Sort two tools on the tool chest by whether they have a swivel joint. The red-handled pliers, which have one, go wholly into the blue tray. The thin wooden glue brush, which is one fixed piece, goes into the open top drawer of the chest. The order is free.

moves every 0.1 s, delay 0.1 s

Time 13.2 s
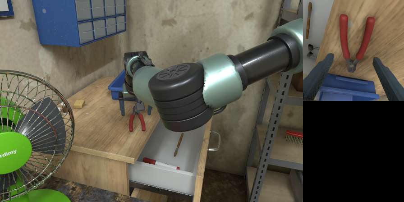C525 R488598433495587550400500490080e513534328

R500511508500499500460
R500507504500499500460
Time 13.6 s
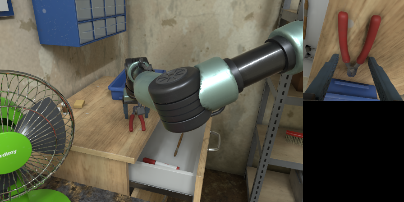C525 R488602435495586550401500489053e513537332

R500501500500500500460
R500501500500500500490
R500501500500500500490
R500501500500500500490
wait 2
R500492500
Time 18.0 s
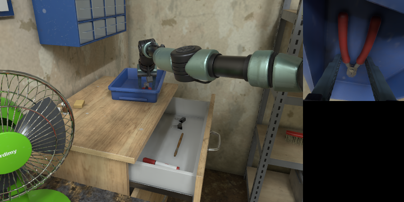C525 R496600501497586550400500494048e525541399

R500503500500500500514
hold
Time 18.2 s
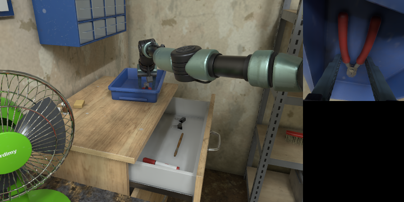C525 R496600501497586550400500494049e525541399

R500501500
hold
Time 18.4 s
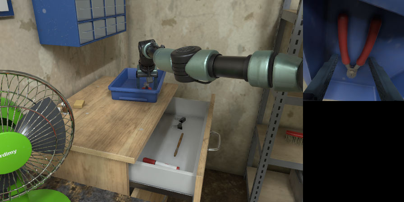C525 R496601500497586550400500494062e525542399

R500497500
R500489500
R500478500500500500518
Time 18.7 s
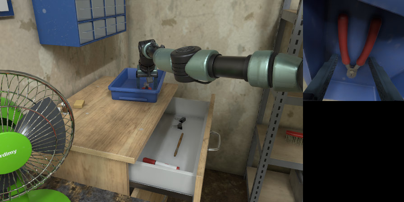C525 R496601500497586550400500494062e525542398

R500467500
R500459500
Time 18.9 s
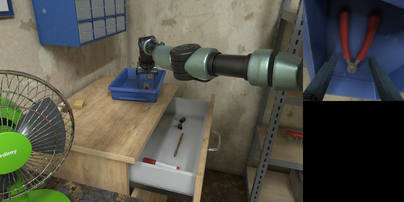C525 R496596500497586550400500494066e524540398

R500458500
R500461500
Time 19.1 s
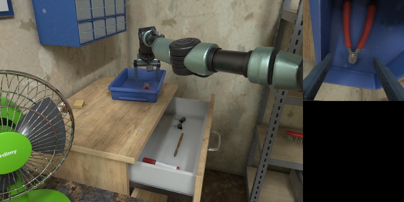C525 R496587500497586550400500494080e524535398

R500472500
R500483500
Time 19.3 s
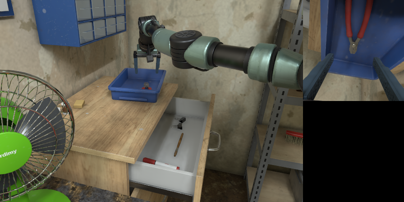C525 R496578500497586550400500494080e524531398

R500493500
hold
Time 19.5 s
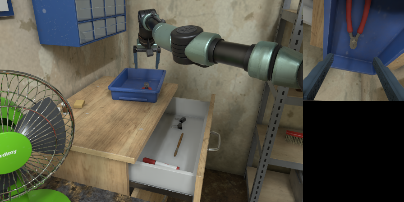C525 R496574500497586550400500494080e524529399

hold
hold
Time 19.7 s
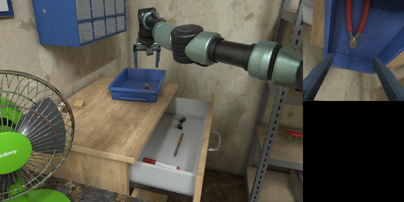C525 R496573500497586550400500494080e524529399

hold
hold
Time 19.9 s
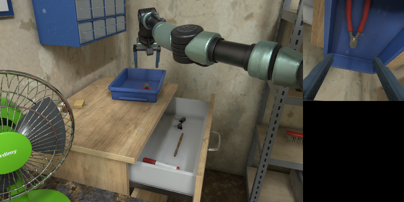C525 R496573500497586550400500494080e524529399

hold
hold
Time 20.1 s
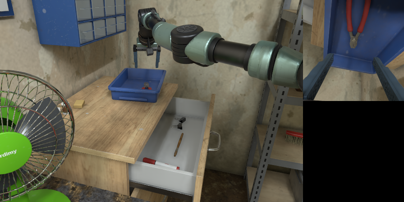C525 R496574500497586550400500494080e524529399

hold
hold
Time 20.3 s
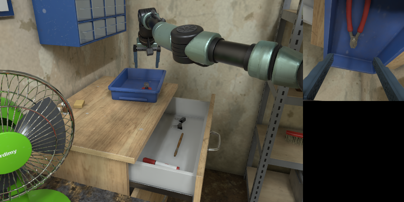C525 R496574500497586550400500494080e524529399

done
